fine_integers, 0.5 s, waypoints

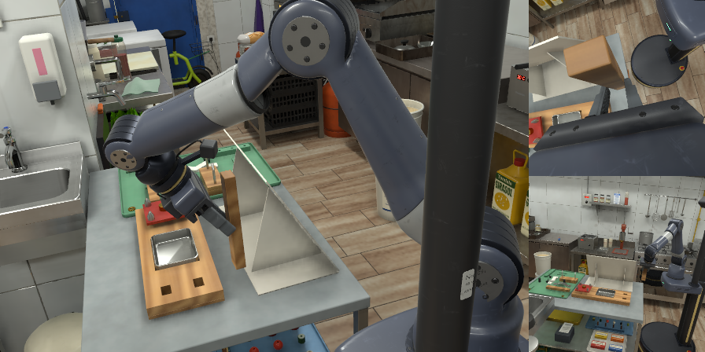R 382 259 1100, -1 -58 -82, -100 5 -2, 29. Base. Camera -369 445 1556, 85 -30 -43, -37 -92 -8
38223,25887,110006,18208,-19211,5961,2893,0,0,0

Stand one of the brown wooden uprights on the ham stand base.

38250,25822,110038,18209,-19208,5969,0,125,1474,-451
